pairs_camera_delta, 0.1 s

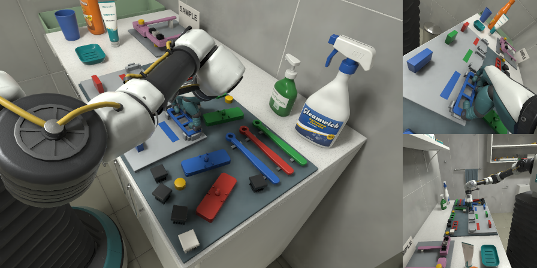R -45 -35 662, -6 71 70, -58 -60 56, 34, tips 15 13 108, 16 80 108, 6 44 74, -10 41 65, -22 39 59. Base. Camera 485, 4 -70 -71

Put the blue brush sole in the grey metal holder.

position x=+0 y=-4 z=-4 rotation rx=+0.1 ry=+0.0 rz=+0.0 grip=-2 thumb thumb_x=+0 thumb_y=+1 thumb_z=+0 index index_x=+0 index_y=-1 index_z=+0 middle middle_x=+0 middle_y=+0 middle_z=+0 ring ring_x=+0 ring_y=-1 ring_z=+1 little little_x=+0 little_y=+0 little_z=+0 | base forward=+0 left=+0 turn_left=+0.0
